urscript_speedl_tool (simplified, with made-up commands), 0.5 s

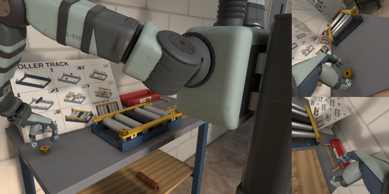R 204 182 1019, 0 100 -1, -93 0 36, 44, tips 12 11 104, 20 68 105, 5 68 105, -8 34 55. L -321 340 576, 1 100 0, -51 0 -86, 47, tips 13 -10 104, 20 -69 105, 6 -69 105, -8 -34 55. Base. Camera 375, 1 29 96, 100 -2 0

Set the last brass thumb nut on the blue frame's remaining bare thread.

right: speedl(in_tool([0.000, -0.001, 0.000, 0.00, 0.00, 0.00]), a=5)
right: rq_move(114)
right: set_thumb([0.000, 0.000, 0.000])
right: set_index([0.000, 0.000, 0.000])
right: set_middle([0.000, 0.000, 0.000])
right: set_ring([0.000, 0.000, 0.000])
left: speedl(in_tool([0.001, -0.004, 0.003, 0.00, 0.00, 0.00]), a=5)
left: rq_move(106)
left: set_thumb([0.000, 0.000, 0.000])
left: set_index([0.000, 0.000, 0.000])
left: set_middle([0.000, 0.000, 0.000])
left: set_ring([0.000, 0.000, 0.000])
set_base([0.000, 0.000, 0.000])
